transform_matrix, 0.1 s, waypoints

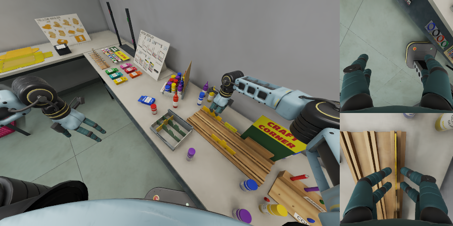R 595 -198 76, -1 0 -100, 75 -66 -1, 17, tips 19 -17 131, 19 16 131, -19 16 131, -19 -18 131. L 299 388 181, 0 0 -100, 0 -100 0, 112, tips 19 66 131, 19 -66 131, -19 -66 131, -19 66 131. Base. Camera 128 13 597, 62 9 -78, 15 -99 0
right matrix: 0.659 0.752 -0.006 0.595 0.752 -0.659 0.003 -0.198 -0.002 -0.006 -1.000 0.076; gripper: 0.017; thumb: 0.019 -0.017 0.131; index: 0.019 0.016 0.131; middle: -0.019 0.016 0.131; ring: -0.019 -0.018 0.131
left matrix: 1.000 0.000 -0.002 0.299 0.000 -1.000 -0.002 0.388 -0.002 0.002 -1.000 0.181; gripper: 0.112; thumb: 0.019 0.066 0.131; index: 0.019 -0.066 0.131; middle: -0.019 -0.066 0.131; ring: -0.019 0.066 0.131
base: 0.000 0.000 0.000

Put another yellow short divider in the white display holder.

right matrix: 0.664 0.747 0.001 0.595 0.747 -0.664 0.003 -0.197 0.003 -0.001 -1.000 0.068; gripper: 0.010; thumb: 0.019 -0.013 0.131; index: 0.019 0.012 0.131; middle: -0.019 0.011 0.131; ring: -0.019 -0.015 0.131
left matrix: 1.000 0.000 -0.002 0.299 0.000 -1.000 -0.001 0.388 -0.002 0.001 -1.000 0.180
base: 0.001 0.000 0.001
